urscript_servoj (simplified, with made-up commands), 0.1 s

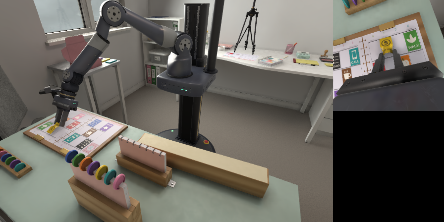R joints 38 70 63 55 27 95, 633 -339 814, 60 1 -80, 2 -100 0, 26. Torso joints 540. Base. Camera 977 420 1293, -74 -41 -53, -48 88 -1
servoj([0.6611, 1.2255, 1.1034, 0.9594, 0.4754, 1.6637])
rq_move(194)
set_torso([0.540])
set_base([0.000, 0.000, 0.0000])

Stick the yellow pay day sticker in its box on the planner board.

servoj([0.6639, 1.2350, 1.1023, 0.9891, 0.4749, 1.6233])
